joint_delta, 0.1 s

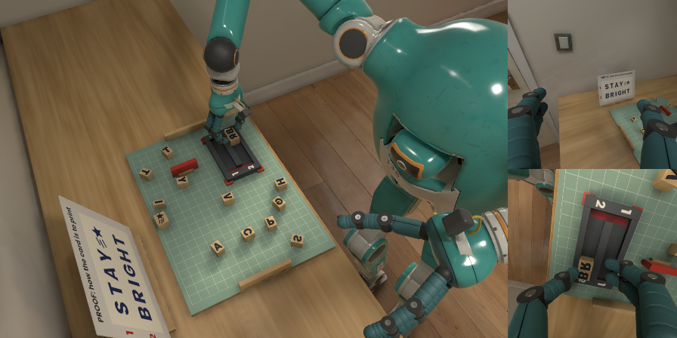R joints 50 122 -42 132 103 -63 34, 324 -405 73, 0 -3 -100, 100 3 0, 38, tips 0 -28 145, 12 26 146, -12 27 147. L joints 79 76 -14 130 -109 66 -50, 519 136 383, 77 -54 -35, -58 -82 0, 126, tips 0 75 145, 12 -74 147, -12 -74 147. Torso joints 419. Base. Camera 760 251 904, -38 -49 -78, -75 66 -5

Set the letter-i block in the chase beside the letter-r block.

R509377568425463382562501t500499500i500501500m500500500 L500500499499500500500500
